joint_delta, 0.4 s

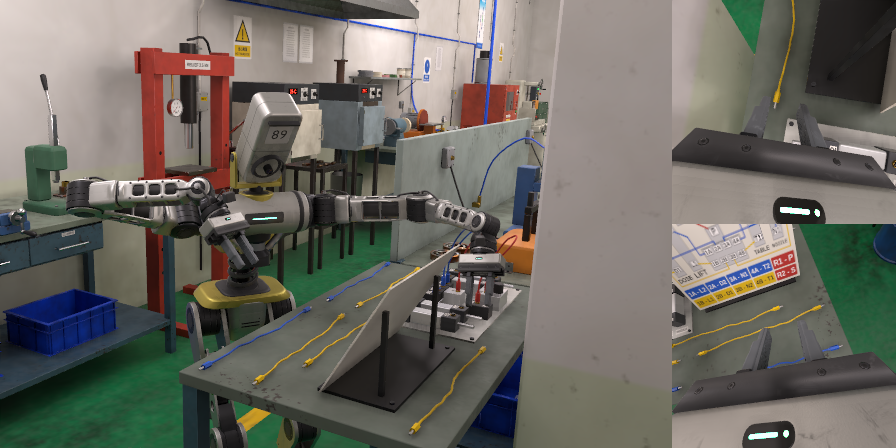R joints 134 66 -110 132 88 -58 42, 426 -167 233, 62 34 -71, 48 -88 0, 38. L joints 100 56 -99 59 117 -66 -62, 606 389 122, 42 -36 -83, -83 -53 -18, 38. Torso joints 355. Base. Camera 1853 -674 672, -86 45 -22, 45 89 4

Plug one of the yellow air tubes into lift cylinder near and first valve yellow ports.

L418400528336519507380500 B500500500
